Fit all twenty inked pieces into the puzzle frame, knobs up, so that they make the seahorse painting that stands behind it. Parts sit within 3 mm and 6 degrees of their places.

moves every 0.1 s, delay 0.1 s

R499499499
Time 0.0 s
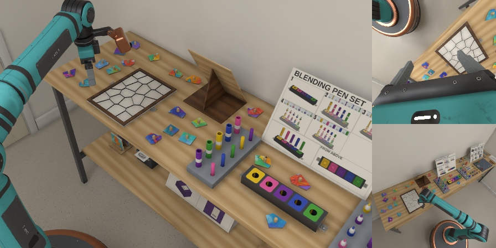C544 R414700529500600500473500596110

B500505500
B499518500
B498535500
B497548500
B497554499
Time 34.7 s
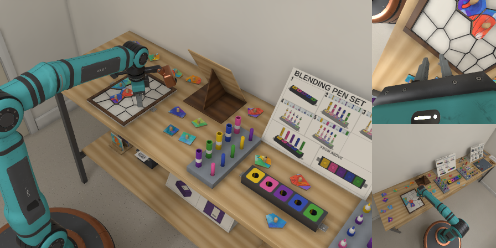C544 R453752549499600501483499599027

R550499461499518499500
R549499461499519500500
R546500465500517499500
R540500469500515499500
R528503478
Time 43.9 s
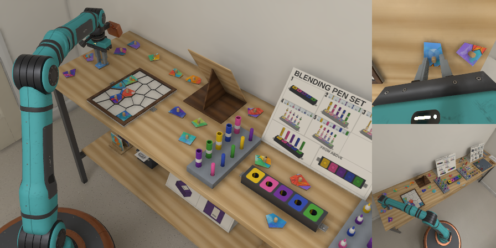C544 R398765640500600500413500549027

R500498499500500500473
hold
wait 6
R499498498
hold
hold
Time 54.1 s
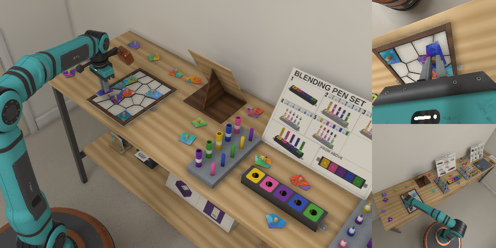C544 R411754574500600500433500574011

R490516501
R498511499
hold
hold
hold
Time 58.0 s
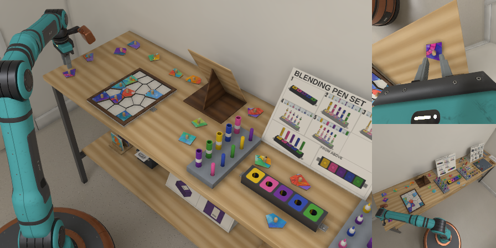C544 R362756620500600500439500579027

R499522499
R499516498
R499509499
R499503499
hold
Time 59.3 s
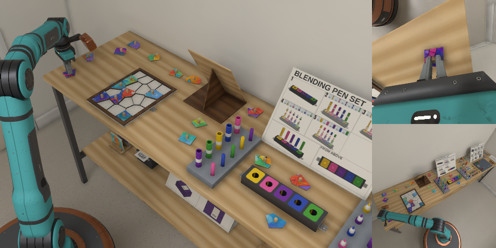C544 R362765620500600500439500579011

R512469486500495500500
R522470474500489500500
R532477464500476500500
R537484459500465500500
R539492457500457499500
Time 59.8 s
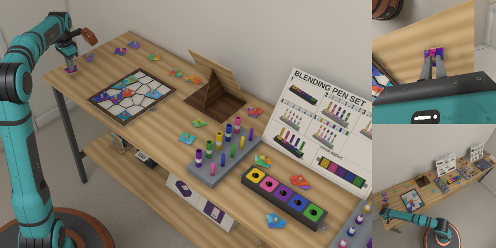C544 R369754613500600500429500570011

R540496457500456499500
R539498457500455499500
R539498457500455500500
R539498457500455500500
R539498457500455500500
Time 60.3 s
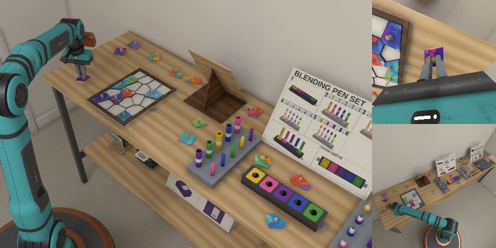C544 R386753594500600500400500510011

R539499457500455500500
R539499458500455500500
R539499458500455499500
R537500459500456499500
R531505465499465499500
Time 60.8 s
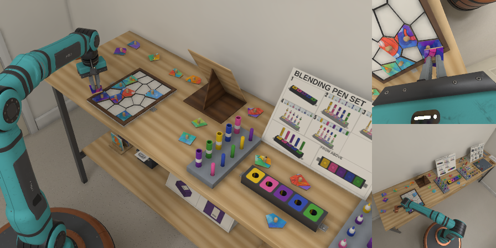C544 R404753575499600501418500443011

R523510474499477500500
R513516485499488500500
R505516494
R501511498
hold
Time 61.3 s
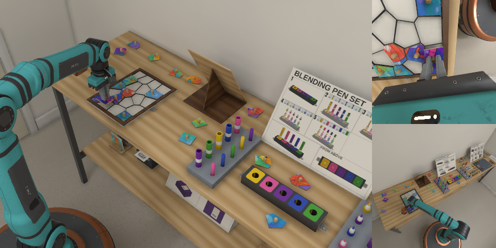C544 R414757565499600500443500418011

hold
hold
R499503499
R499507499
R499509499
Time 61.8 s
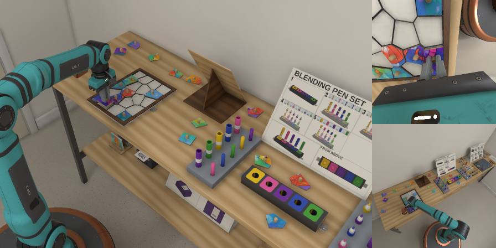C544 R414760565500600500443500418011

R499507499
R499504499
R499502499500500499516
hold
hold
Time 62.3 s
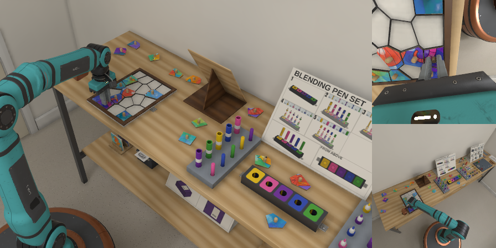C544 R414763565500600500443500418025

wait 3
R501488499
R504478502
R516471512501501500500
R529474523
R542482533500502500500
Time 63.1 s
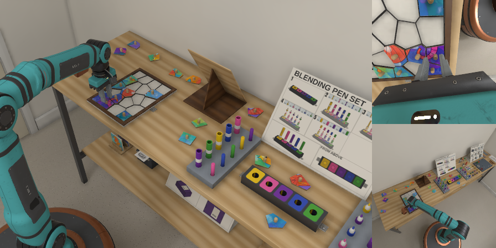C544 R414758565501600500443500418027

R548490537500503500500
R550496539500503500500
R551498540500503500500
R550498540500503500500
R551498540500503499500
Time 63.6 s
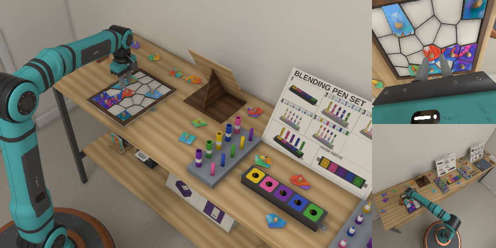C544 R436753582500600500440500420027

R551498540500503499500
R551499539500503499500
R550499540501503500500
R551499540501503499500
R551498540501503499500
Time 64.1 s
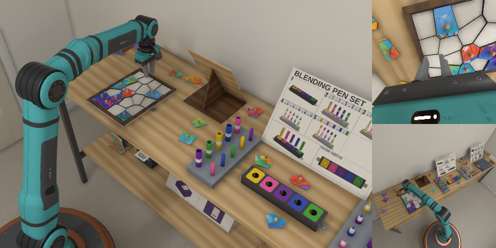C544 R460753600500600500436499423027

R550499539500503499500
R546499536500503500500
R541500532
R529503522501502499500
R518506513501501499500
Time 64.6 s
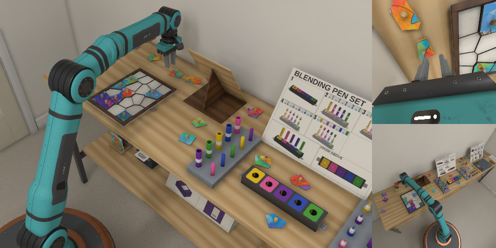C544 R481753618499600500432499426027

hold
R502501501
hold
hold
R499508499
R499517498
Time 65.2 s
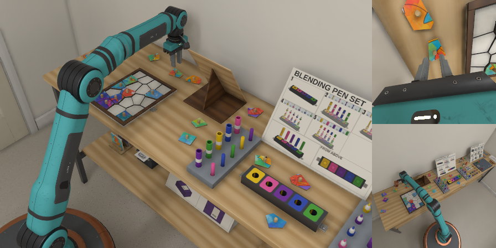C544 R486755621500600500432500427027

R499524498
R500522498
R500515498
R500509499
hold
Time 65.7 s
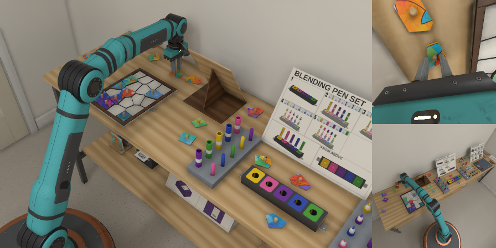C544 R487764621500600500432500427027

R499500499
hold
R499498499500500500473
hold
hold
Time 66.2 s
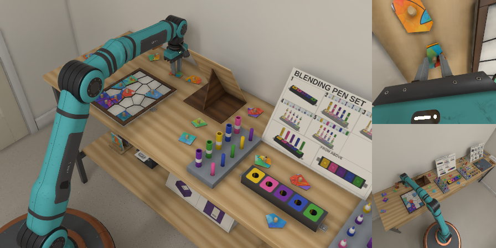C544 R486765621500600500432500427027

hold
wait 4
R499488498
R496478497500499500500
R485469491500495500500
R473470484500489500500
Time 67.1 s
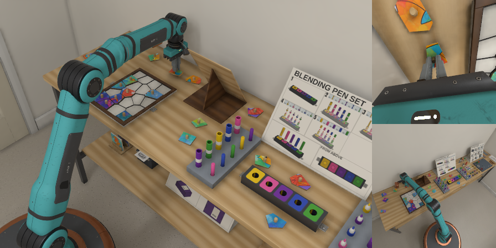C544 R486762621500600500432500427011

R463476478500477500500
R459484475500466500500
R458491475500459500500
R458495476500457500500
R458497476499457500500
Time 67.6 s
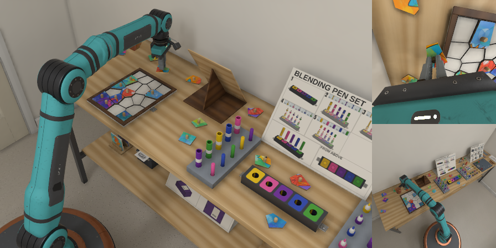C544 R469753611501600501470501405011

R459498476499456500500
R458498476499456500500
R459498475500456501500
R459499476500457501500
R461500477500459500500
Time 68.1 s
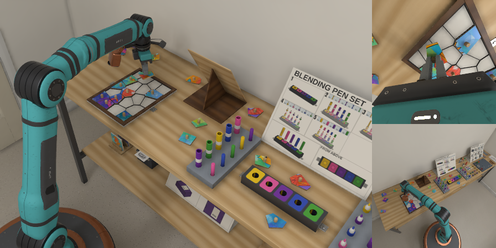C544 R451753601500600501538500407011

R467505481499467500500
R474510485499478500500
R486515492500489500500
R494516496
R498510498500499500500
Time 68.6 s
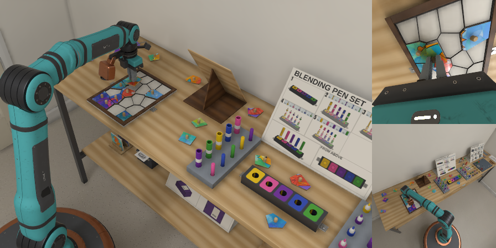C544 R439757595501600500571500429011

hold
hold
hold
R500503499
R500506499
R500508499
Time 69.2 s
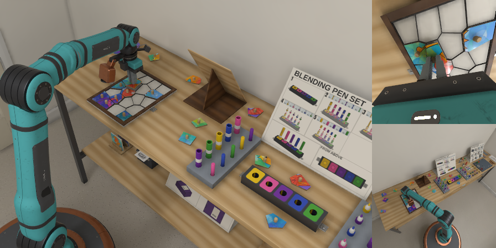C544 R439759595500600500571500429011

R499506499
R499504499
R499502499500500500516
hold
hold
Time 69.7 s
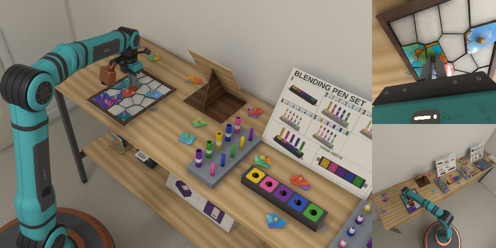C544 R439763595500600500571500429016

hold
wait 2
R498488500
R495477503
R483471514501503500500
R470474527500508500500
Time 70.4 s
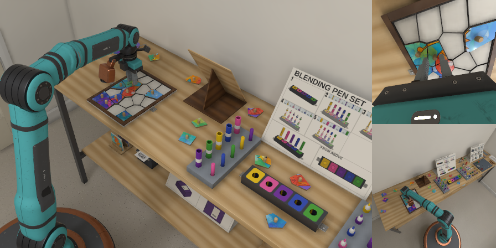C544 R438758595500600500571500429027

R458483538500516500500
R453490544500522500500
R451495545501526500500
R451497545501527500500
R451498545501527501500
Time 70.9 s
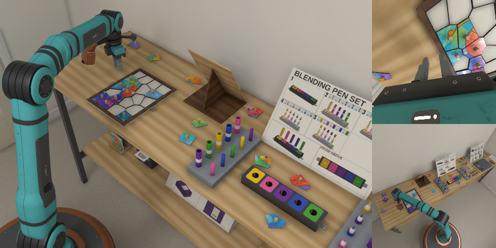C544 R420753613501600500548499412027

R451499546501527501500
R450499546501527501500
R450499546501527500500
R450498545501527500500
R451498545501527500500
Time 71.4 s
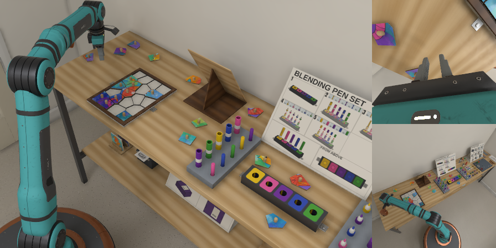C544 R398753635501600500507500400027

R454499542500525501500
R459500538501522501500
R470503527501514500500
R482505516
R492505506
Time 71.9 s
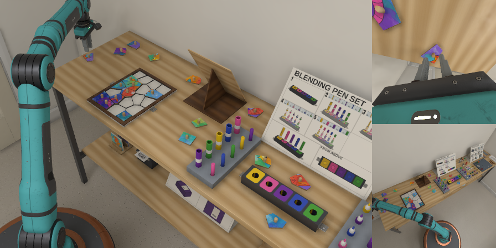C544 R380753652501600500474500403027

hold
R499500499
hold
hold
R500508498
R500517497
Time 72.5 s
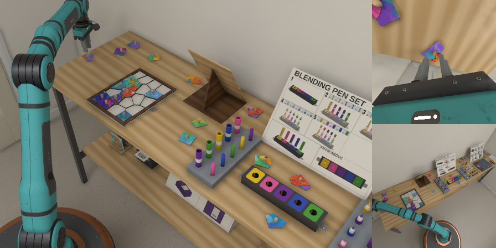C544 R379755653501600500475501403027

R500524497
R500522498
R500515499
R500508499
R499503499
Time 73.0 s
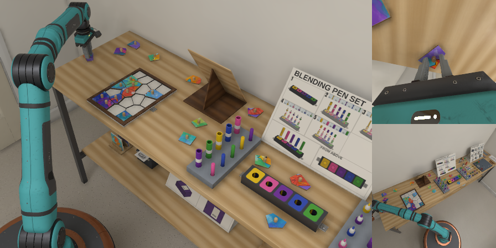C544 R379764652501600500475500403027

hold
hold
R500498499500500500473
hold
hold
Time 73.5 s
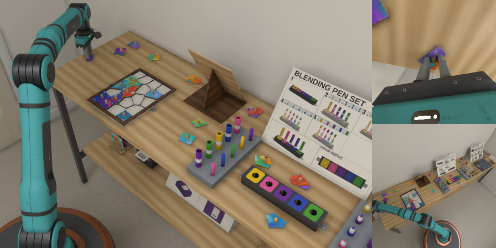C544 R379765652500600500475500403012

hold
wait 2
R500487497
R503476494500501500500
R514467482500502500500
R527469470500505500500
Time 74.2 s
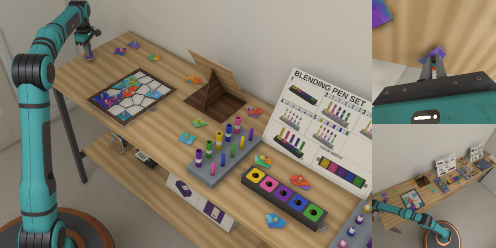C544 R380760651500600500474500403011

R538476457500509500500
R542485452500514500500
R544493449500516500500
R545497449500517500500
R545498449500516500500
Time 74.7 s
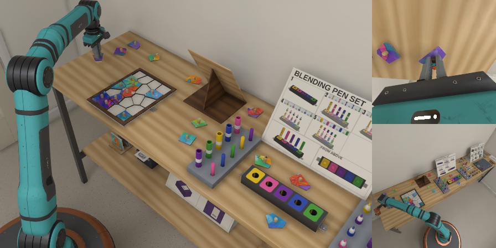C544 R397753632500600500458500409011

R546498449500516500500
R545498449500516499500
R545498448500517499500
R545498449499517499500
R545498449499517500500
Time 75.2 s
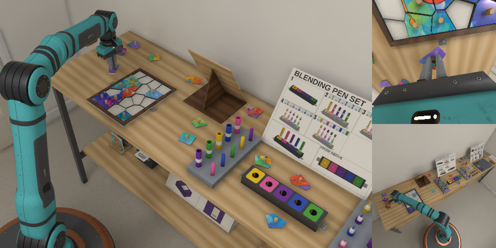C544 R418753609500600501436501423011

R546499449499516500500
R545499449500516500500
R545498448500516499500
R545498449500517499500
R545498449500517499500
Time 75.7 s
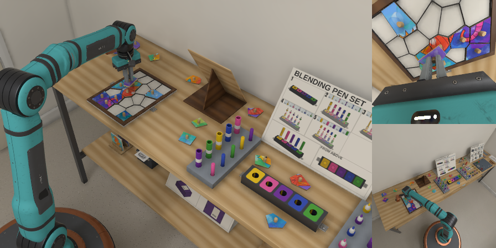C544 R438753587500600500418500442011

R544500451500516499500
R537504458500513500500
R529509468499509500500
R516515481
R507517491
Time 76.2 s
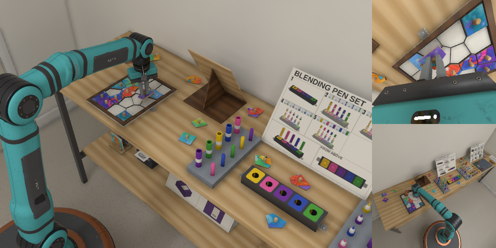C544 R455755568499600500408499460011

R501512497500500499500
R500505499
hold
hold
R499503499
R499506499
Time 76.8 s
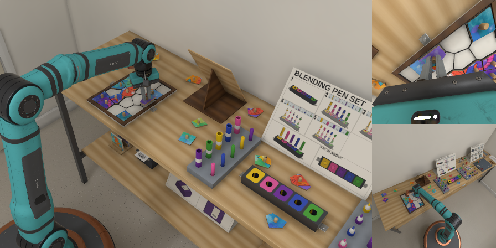C544 R456759567500600500408500461011

R499508499
R499506499
R499504499
R499502499500500500516
hold
